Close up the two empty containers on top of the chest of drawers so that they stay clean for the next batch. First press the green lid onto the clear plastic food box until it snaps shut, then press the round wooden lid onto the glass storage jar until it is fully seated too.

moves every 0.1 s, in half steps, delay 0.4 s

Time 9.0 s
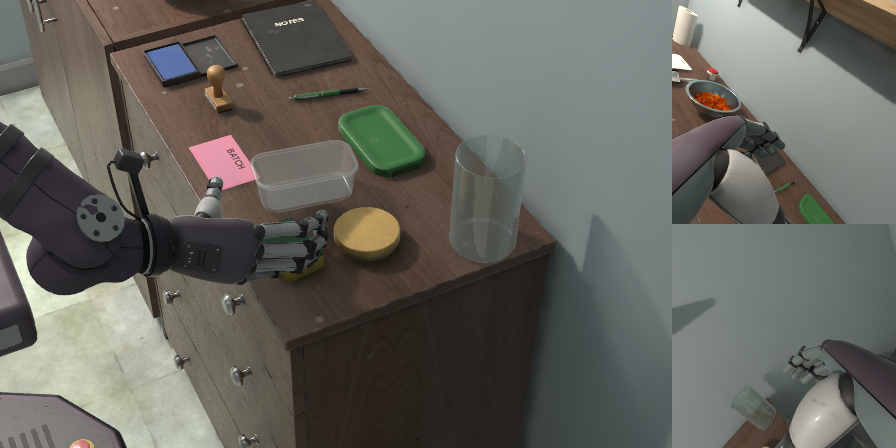C542 R475705492538534586590507457114t515476637i521609641m504609641r487610636l472611618e364630473 L417702621591538482485491402114t515524637i521391641m504391641r487390636l472389618e283639605

hold
R503502512498494503500
R508506533491486508500
R514510555486478515500
R517510570481470518500 L499498502
R517512580478468519500
R519514584476468519500
R519516584471468518500
R519514584470468517500
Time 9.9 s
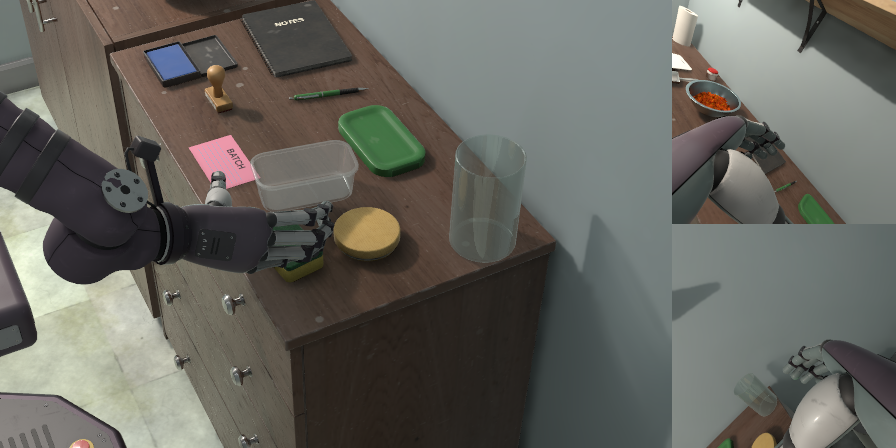C542 R477707502522544587595513470114t515476637i521609641m504609641r487610636l472611618e367630473 L417702621591538482485491402114t515524637i521391641m504391641r487390636l472389618e284639605

R518514586466470515500
R516516585465472514500
R516516585463474510500
R516516585462476507500
R515516586461476506500
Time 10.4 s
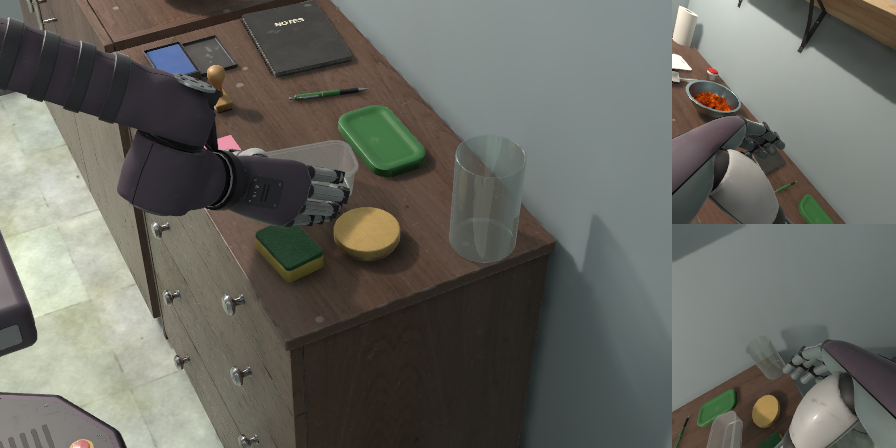C542 R480712520493563577597522490114t515476637i521609641m504609641r487610636l472611618e376631473 L417702621591538482485491402114t515524637i521391641m504391641r487390636l472389618e283639605

R514518585462476504500
R512520584462476501500
R512520584460478497500
R511520586459478494500
R511520586459478492500
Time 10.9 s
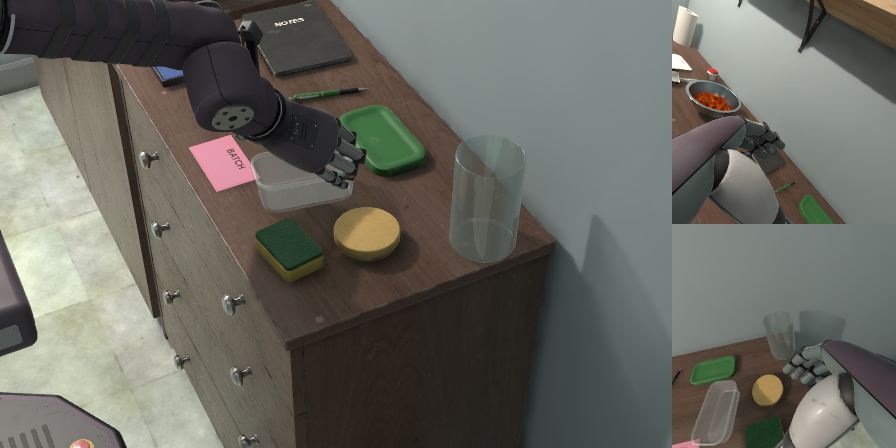C542 R482717536477580555596527501114t515476637i521609641m504609641r487610636l472611618e389634473 L417702621591538482485491402114t515524637i521391641m504391641r487390636l472389618e283639605

R509522584461478488500
R509524584461478486500
R508526583462478484500e569532554
R506526585463478482500
R505526584466476479500
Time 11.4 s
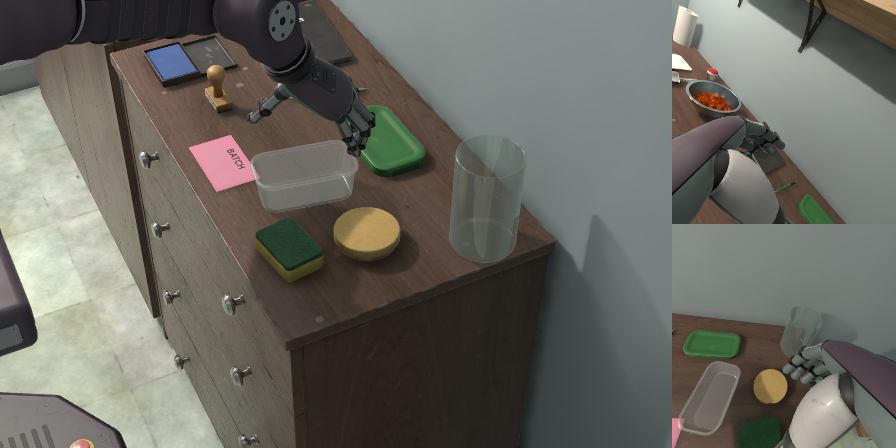C542 R485723554472593523596526510114t515476637i521609641m504609641r487610636l472611618e406640479 L417702621591538482485491402114t515524637i521391641m504391641r487390636l472389618e283639605

R505526584467476478500
R503528582469476474500
R502530581470474473500
R502530581473474472500
R503532580475472474500
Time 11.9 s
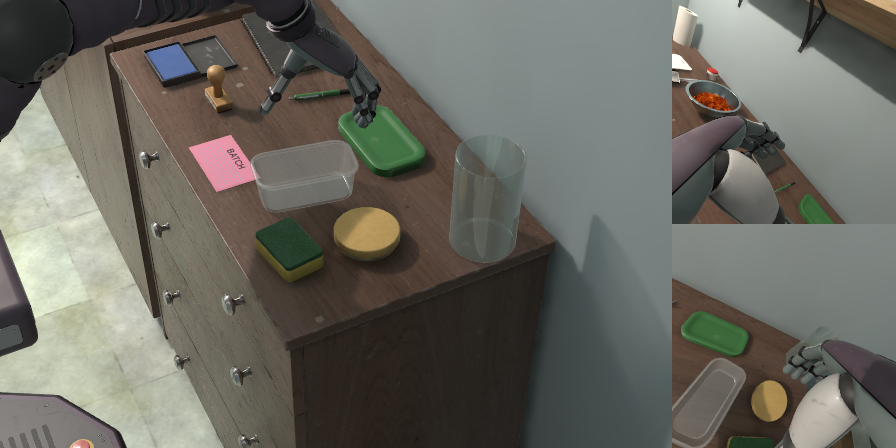C542 R487729571484598491596517521114t515476637i521609641m504609641r487610636l472611618e420647493 L418702621591538482485490402114t515524637i521391641m504391641r487390636l472389618e283639605

R503530570479476474500
R501524556484480478500
R499514534491488486500
R499506514495494494500
R499500504
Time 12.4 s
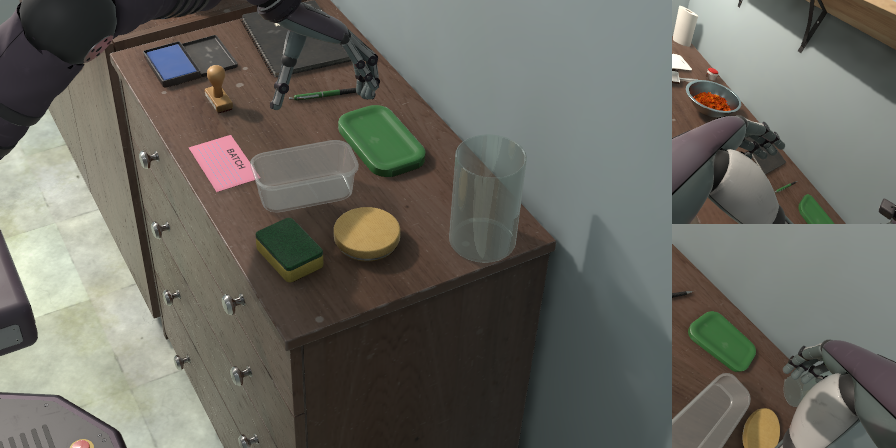C542 R490736589510594469592503539114t515476637i521609641m504609641r487610636l472611618e426654510 L417702621591538482485490402114t515524637i521391641m504391641r487390636l472389618e283639605

hold
hold
hold
hold
R498498496
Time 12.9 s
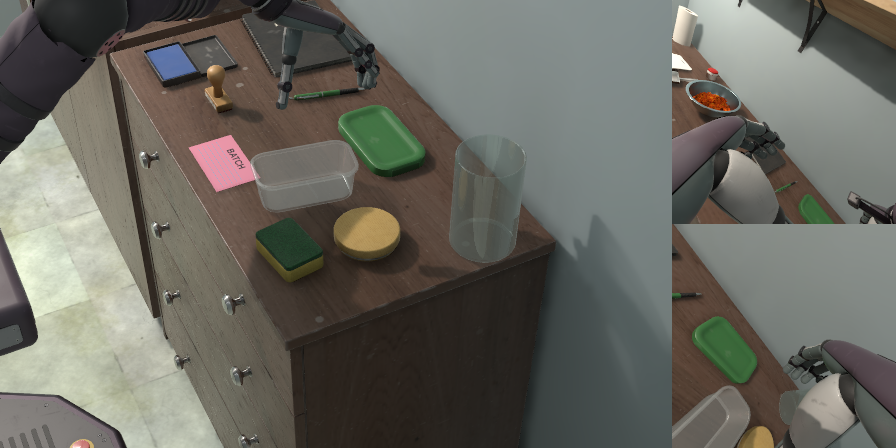C542 R490738592516593466590501543114t515476637i521609641m504609641r487610636l472611618e427656515 L417702621591538482485490402114t515524637i521391641m504391641r487390636l472389618e283639605

hold
R498496496
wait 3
R515512516t500501500i500499500r500498500l500499501e516522515
R532528537t500506502i500496501m500498500e527544538
R553546560t500502501i500499500m500499500e536568562
R562554574t500499500m500499500
R566558579500498497500m500499500
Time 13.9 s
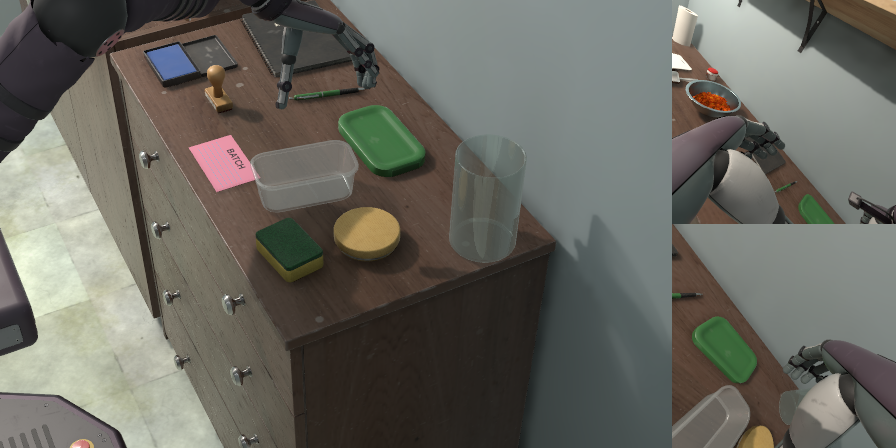C542 R492738594516593466590500543114t515477638i521609641m504609641r488609636l472610619e427656515 L417702621591538482485490402114t515524637i521391641m504391641r487390636l472389618e283639605

R567560578
R563568572
R556580565500500497500
R539596544
R522604524
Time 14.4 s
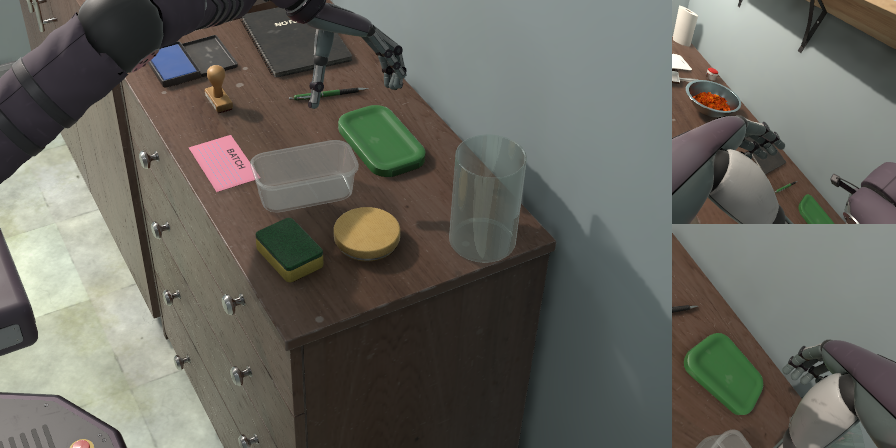C542 R504750609515592465590501543114t515477638i521608641m504608640r488608636l472610619e434674533 L417702621591538482485490402114t515524637i521391641m504391641r487390636l472389618e283639605

R508592509e506562515
R502574501
R500554497
R500542497
R498526499
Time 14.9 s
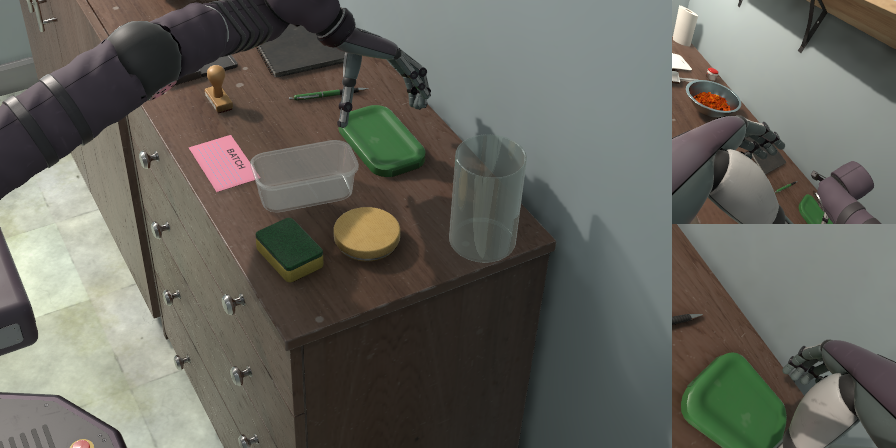C542 R513772618516592465590501543114t515477638i521608641m504607640r488608636l472610619e434695546 L417702621591538482485490402114t515524637i521391641m504391641r487390636l472389618e283639605

hold
hold
Ri500499500
Ri501499500
Rt500505502i501495500m500495500r500495500l500493502
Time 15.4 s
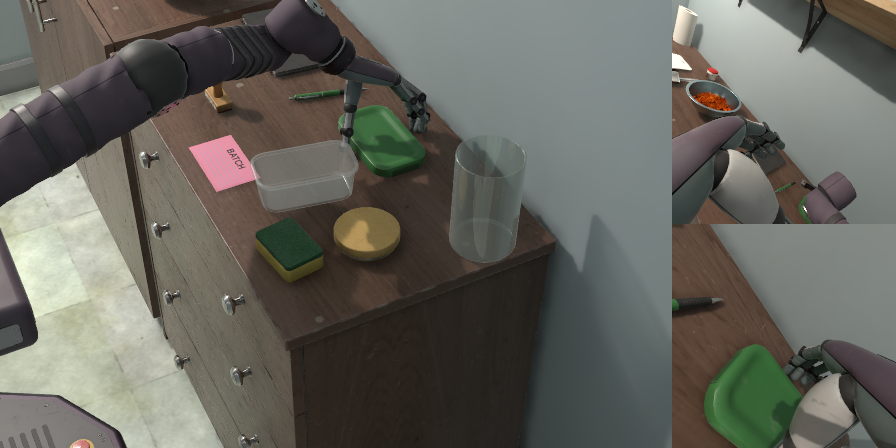C542 R513779619517592465590500543114t515477638i521608641m504607641r488608636l472610619e435700547 L417702621591538482485490402114t515524637i521391641m504391641r487390636l472389618e283639605

Ri501494500l501491502
Ri501494500m500495500r500495500
Rt500505500i500493500m500495500r500495500l500495500
Ri500493501m500495500r500495500l500496500
Rt500504500i500493501m500495500r500495500l500496500
Rt500505500i501493501m500495500r500495500l500496500
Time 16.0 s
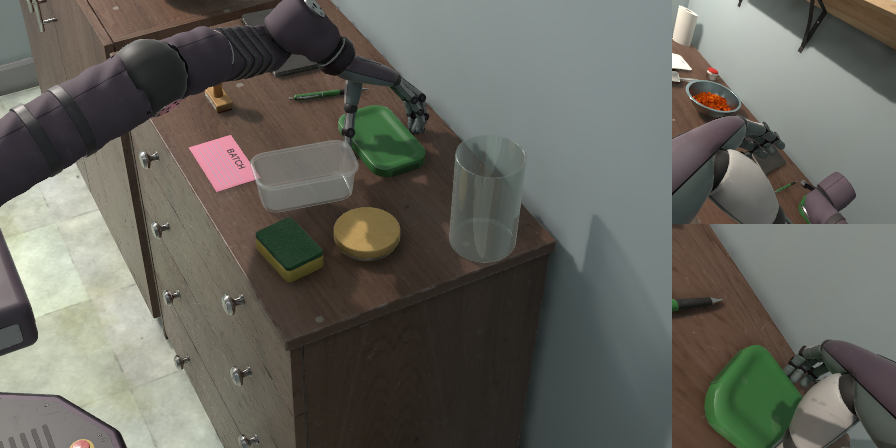C542 R513779619517592465590500543106t515482640i521603640m504602640r488602636l473601621e435700547 L417702621591538482485490402114t515524637i521391641m504391641r487390636l472389618e283639605

Rt500504500m500499500r500495500l500496500
Rt499499500i501494500r500495500l500496500
Rt499505501i500496500m500497500r500498500l500501500
Rt500520503i500490501m500494500
Rt501534502i500484501m500491500
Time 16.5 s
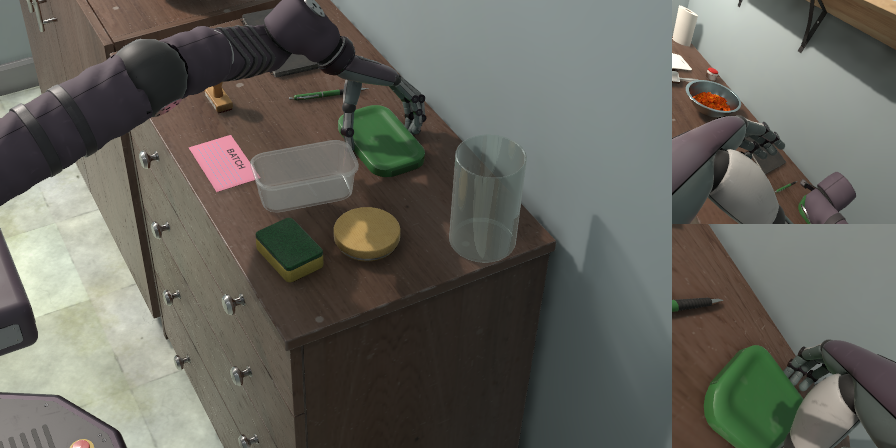C542 R513779619517592465590500543095t516488640i521598640m504598641r488595636l473594621e435700547 L417702621591538482485490402114t515524637i521391641m504391641r487390636l472389618e283639605

R498496496t501536501i500481500m500489499
R500472497i500480500m500488499
R500440497t501533501m500487499
R495404494
R488390489500498500500 L498498496
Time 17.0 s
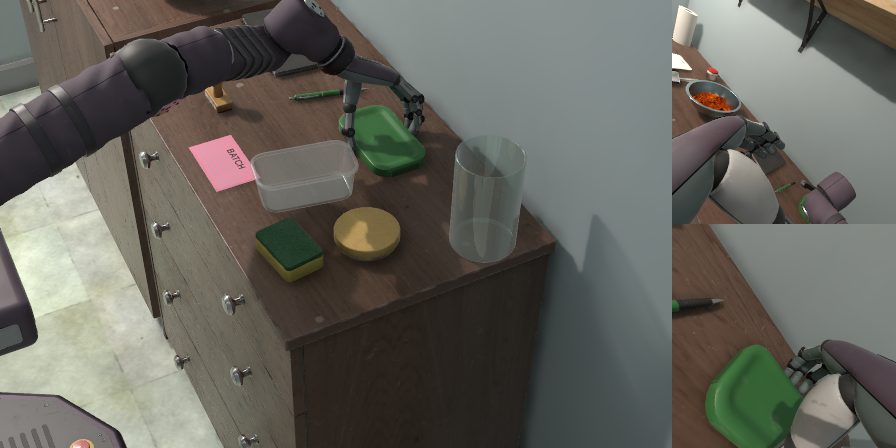C542 R513779619517592465590500543092t515491640i520598640m504598641r488593636l473594621e435700547 L417702621591538482485490402114t515524637i521391641m504391641r487390636l472389618e283639605

R480408483499486502500e503430460
R474438478496474502500e509436444
R472466474495464504500
R470480473496460502500
R469488472495458504500
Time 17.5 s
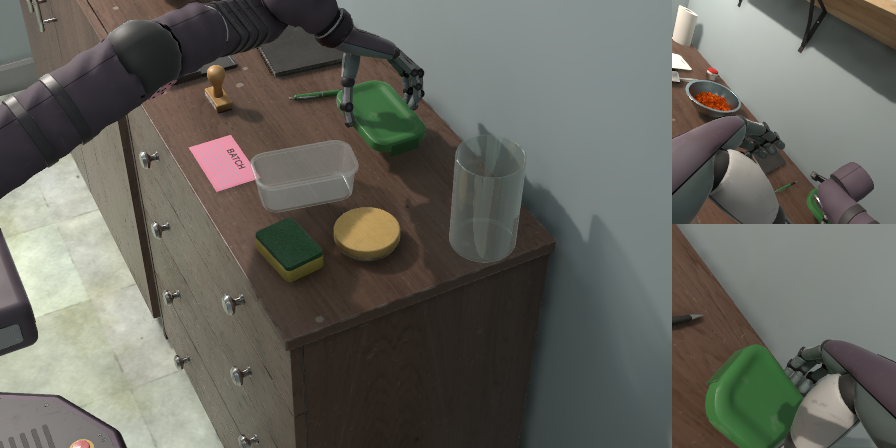C542 R511761617518592465589500545092t516491640i521597641m504598641r488593636l473594621e434688543 L417702621591538482485490402114t515524637i521391641m504391641r487390636l472389618e283639605

R466494469495458504500
R463496470495458504500
R461498466495458504500
R461498466495458504500
R461498466495458504500
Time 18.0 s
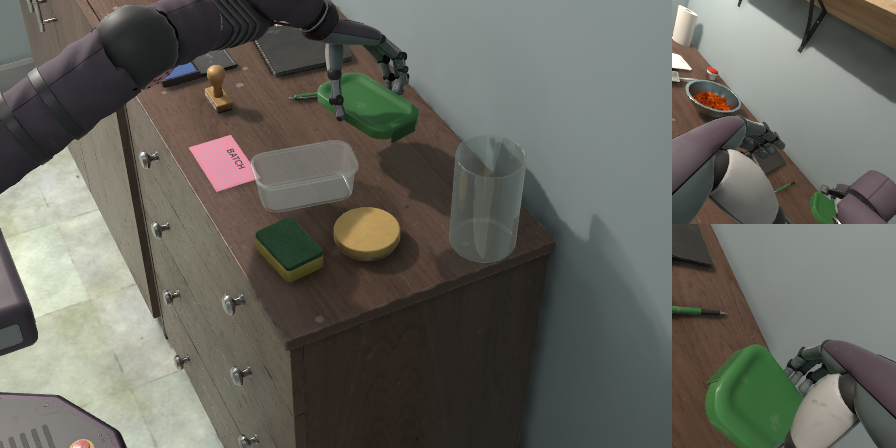C542 R505757612526591468571504570092t516491640i521597641m504598641r488593636l473594621e436676528 L417702621591538482485490402114t515524637i521391641m504391641r487390636l472389618e283639605

R461498466496458502500
R462498464496458502500
R464498465495458504500e496480445
R464500465495458504500
R462500467495458504500
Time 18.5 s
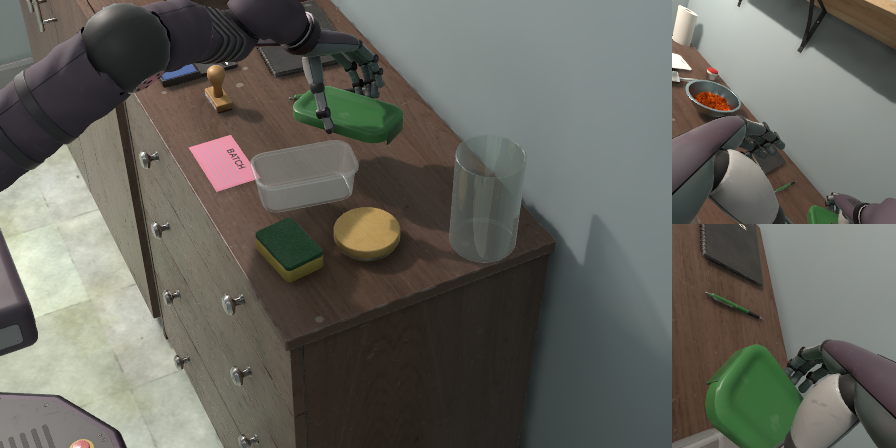C542 R497757605534590474544509589092t516491640i521597641m504598641r488593636l473594621e436667515 L417702621591538482485490402114t515524637i521391641m504391641r487390636l472389618e283639605

R462500467495458504500
R462498467495458504500
R462498467495458504500
R464498465495458504500
R465498466495460504500t502532501i499479500
